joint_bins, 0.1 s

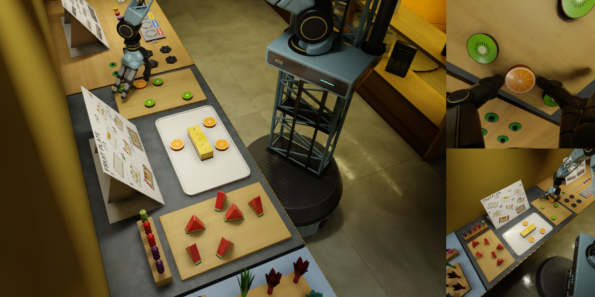R joints 62 53 1 94 1 32 -64, 403 -624 38, 2 0 -100, 100 2 2, 54, tips 0 -40 176, 30 125 157, 0 37 178, -30 121 160. Torso joints 576. Base. Camera 1249 510 1129, -52 -41 -75, -61 79 0

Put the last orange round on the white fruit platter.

128 128 128 128 128 128 128 63 128 128 128 128 127 129 128 127 127 128 126 130 128 128 128 128
